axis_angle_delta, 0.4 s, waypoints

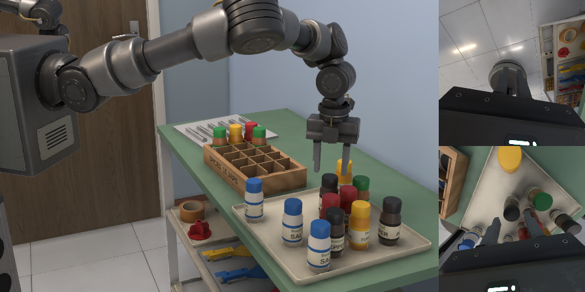R 275 -744 907, 0 0 -100, -2 -100 0, 50. L 526 168 932, 0 0 -100, 19 -98 0, 16. Base. Camera -789 -868 1375, 87 32 -36, 34 -94 -2

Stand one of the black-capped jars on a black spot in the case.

right position: 0.2 0.0 -3.1
left position: 0.0 0.0 0.0
base: 0.0 0.0 0.0
